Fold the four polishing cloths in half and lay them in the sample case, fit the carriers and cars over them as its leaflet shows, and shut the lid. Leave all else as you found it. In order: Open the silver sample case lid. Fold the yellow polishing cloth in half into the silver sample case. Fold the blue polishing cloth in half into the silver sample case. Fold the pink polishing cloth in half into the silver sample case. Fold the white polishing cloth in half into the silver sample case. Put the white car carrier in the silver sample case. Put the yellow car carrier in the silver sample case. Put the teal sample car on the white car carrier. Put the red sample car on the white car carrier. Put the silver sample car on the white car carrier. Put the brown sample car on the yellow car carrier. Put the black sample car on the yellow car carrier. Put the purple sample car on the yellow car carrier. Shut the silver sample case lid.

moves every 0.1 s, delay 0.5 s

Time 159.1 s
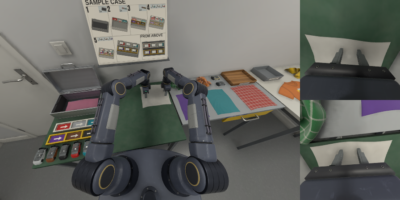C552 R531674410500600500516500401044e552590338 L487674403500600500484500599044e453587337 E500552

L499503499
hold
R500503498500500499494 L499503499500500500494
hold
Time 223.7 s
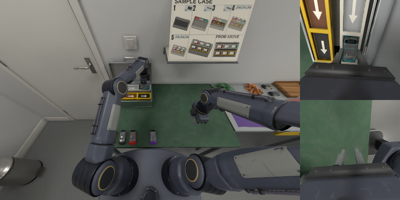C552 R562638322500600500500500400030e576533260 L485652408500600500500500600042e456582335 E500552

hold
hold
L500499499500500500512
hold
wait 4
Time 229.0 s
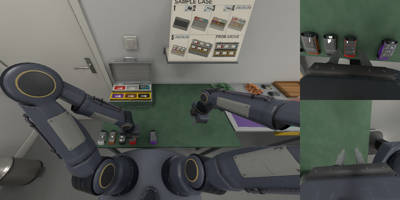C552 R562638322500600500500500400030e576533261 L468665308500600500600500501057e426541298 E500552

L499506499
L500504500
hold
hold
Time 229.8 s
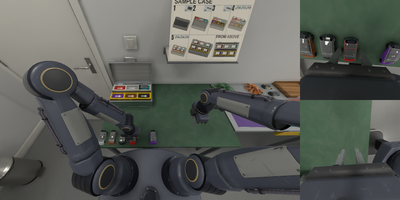C552 R562638322500600500500500400030e576533261 L468672308500600500600500503057e431544305 E500552

hold
hold
hold
hold
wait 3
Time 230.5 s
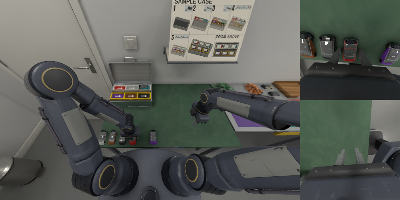C552 R562638322500600500500500400030e576533261 L468672308500600500600500503050e431544305 E500552

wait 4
L500495500
L500488500501501500500
L499480500
L499474501
L495468509500494500500
L492465518500488500500
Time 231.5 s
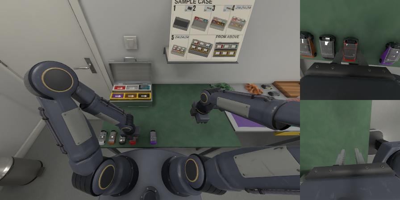C552 R562638322500600500500500400030e576533261 L468671308500600500600500503042e430543304 E500552

L489471524500486500500
L488481525500485500500
L488488523500484500500
L488491521500484500500
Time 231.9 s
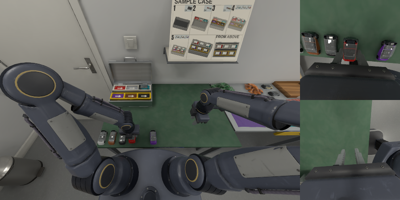C552 R562638322500600500500500400030e576533261 L467662309500600501600500503042e423539292 E500552

L487493520500485500500
L487493520500485500500
L488493518500485500500
L488494518500484500500
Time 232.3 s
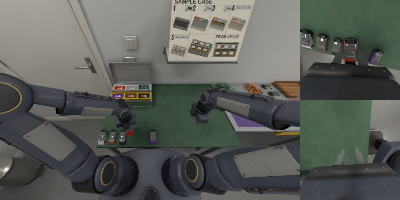C552 R562638322500600500500500400030e577533261 L463651319500600501597500525042e419537284 E500552

L488495518500485501500
L488495518501485501500
L487495518501484500500
L487496519500484500500
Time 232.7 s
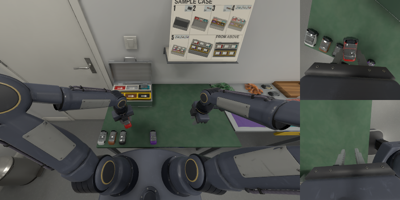C552 R562638322500600500500500400030e577533261 L457648329500600500588499547042e418537284 E500552

L487496520500485500500
L488497521500485500500
L488497521501485500500
L488498522501485500500
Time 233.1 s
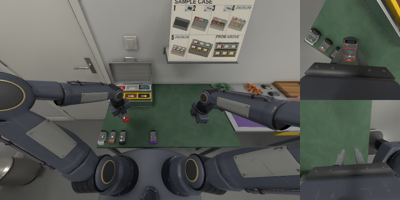C552 R562638322500600500500500400030e577533261 L452645337500600500575500567042e417538286 E500552

L488498524500485500500
L488498526500484500500
L487499528500485500500
L487500530501487500500
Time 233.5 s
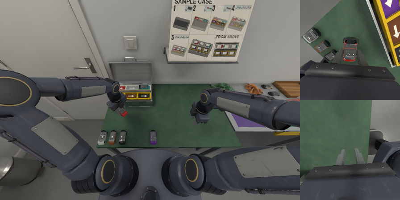C552 R562638322500600500500500400030e577533261 L446644346500600500557500582042e417540290 E500552

L486500535501487500500
L486500539501487500500
L487500540500488500500
L488500542500489501500
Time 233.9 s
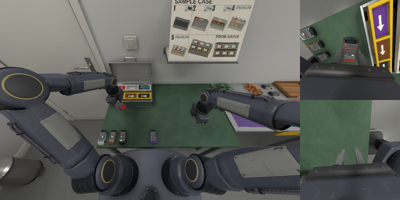C552 R562638322500600500500500400030e577533261 L441644357500600500536500593042e417543297 E500552

L491501542501489501500
L494501543501489500500
L497501543501493500500
L498502542
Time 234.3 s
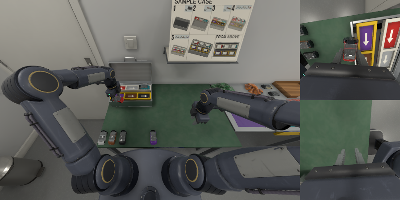C552 R562638322500600500500500400030e577533260 L435644374500600500517500599042e418550307 E500552

L499503534
L500504523
L500506513
L500506506
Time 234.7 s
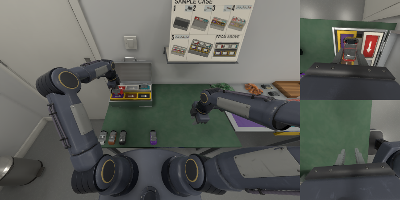C552 R562638322500600500500500400030e577533260 L431645393500600500500500600042e422562321 E500552

L499503502
hold
L500500499
hold
